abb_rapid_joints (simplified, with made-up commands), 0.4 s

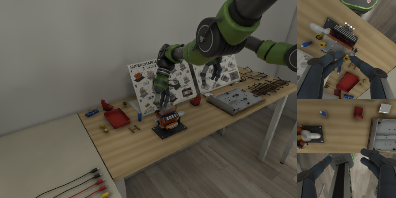R joints 18 -3 104 41 -102 94, 445 -268 1011, 0 0 -100, -24 -97 0, 65, tips 0 -42 145, 12 40 146, -12 40 146. L joints -32 37 36 -30 -98 -48, 564 -21 942, 2 -2 -100, -12 99 -3, 16, tips 0 18 146, 12 -15 146, -12 -15 147. Torso joints 837. Base. Camera 114 616 1421, 55 -67 -50, -78 -62 -3
T_ROB_R: MoveAbsJ [18.2,-2.6,104.4,40.7,-101.6,94.3], v10, fine, tool0;
T_ROB_R: g_MoveTo 64.8;
T_ROB_R: Set_thumb [0.0,-41.8,145.1];
T_ROB_R: Set_index [11.5,40.3,146.4];
T_ROB_R: Set_middle [-11.5,40.0,146.3];
T_ROB_L: MoveAbsJ [-32.1,37.0,36.4,-29.7,-98.0,-48.0], v10, fine, tool0;
T_ROB_L: g_MoveTo 16.3;
T_ROB_L: Set_thumb [0.0,18.3,145.8];
T_ROB_L: Set_index [11.5,-15.2,146.0];
T_ROB_L: Set_middle [-11.5,-14.9,146.6];
Set_torso [837.2];
Set_base [0.0,0.0,0.0];

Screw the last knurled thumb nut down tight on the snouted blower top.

T_ROB_R: MoveAbsJ [18.2,-2.7,104.5,40.7,-101.7,94.3], v10, fine, tool0;
T_ROB_R: g_MoveTo 65.4;
T_ROB_R: Set_thumb [0.0,-42.0,145.1];
T_ROB_R: Set_index [11.5,40.7,146.4];
T_ROB_R: Set_middle [-11.5,40.3,146.3];
T_ROB_L: MoveAbsJ [-26.1,40.9,30.3,2.1,-105.5,2.7], v400, fine, tool0;
T_ROB_L: g_MoveTo 17.2;
T_ROB_L: Set_thumb [0.0,18.3,145.9];
T_ROB_L: Set_index [11.5,-17.3,146.7];
T_ROB_L: Set_middle [-11.5,-16.6,146.4];
Set_base [0.1,0.0,0.0];
